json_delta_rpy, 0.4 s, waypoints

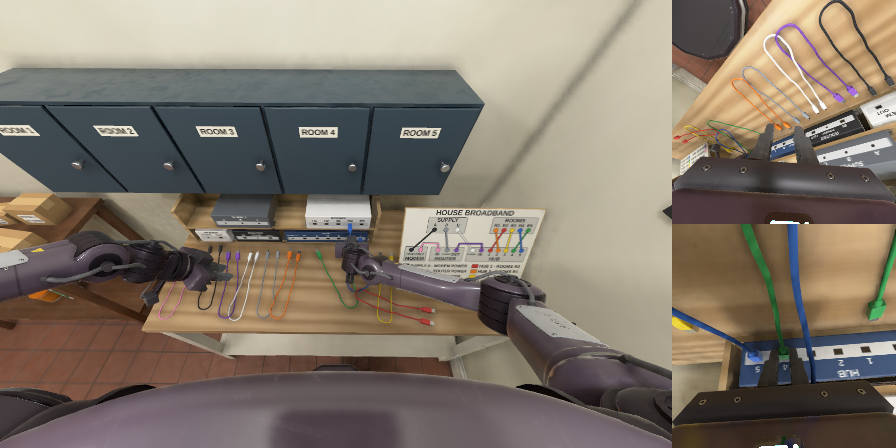R 597 -52 52, 74 0 -67, 1 100 0, 14. L 409 317 185, 32 -33 -89, 72 70 0, 28. Base. Head 0 52. Camera 127 2 769, 62 0 -79, 0 -100 0

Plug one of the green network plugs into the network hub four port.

{"right": {"position": {"x": 0.0, "y": -0.2, "z": -0.1}, "rotation": {"roll": 0.0, "pitch": 0.1, "yaw": 0.0}, "grip": 0.25}, "left": {"position": {"x": 1.4, "y": -0.1, "z": -0.6}}, "base": {"forward": 0.2, "left": 0.0, "turn_left": 0.0}}
